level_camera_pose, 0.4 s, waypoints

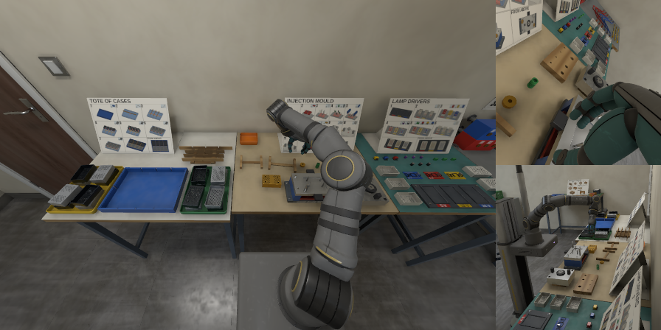R 214 490 529, 1 100 0, 99 -1 -13, 37, tips 12 15 104, 20 65 105, 5 64 105. Base. Head 0 48. Camera 674, 0 74 67, 100 0 0
R554623382501600500599499487037t500500500i500500500m500500500 B500500500 E500500

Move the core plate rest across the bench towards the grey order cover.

R555623383500600500599500487037m500501500 B523464500
